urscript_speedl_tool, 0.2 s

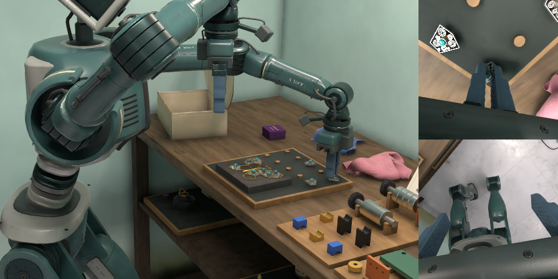R 26 396 1311, 0 100 0, -4 0 -100, 110. L 328 706 1674, -1 100 0, 60 1 80, 9. Base. Camera 1567, 0 35 94, 100 -1 0

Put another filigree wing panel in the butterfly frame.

speedl(in_tool([0.000, 0.000, 0.000, 0.00, 0.00, 0.00]), a=5) # right
rq_move(0) # right
speedl(in_tool([0.000, 0.001, -0.003, 0.00, 0.00, 0.00]), a=5) # left
rq_move(237) # left
set_base([0.000, 0.000, 0.00])
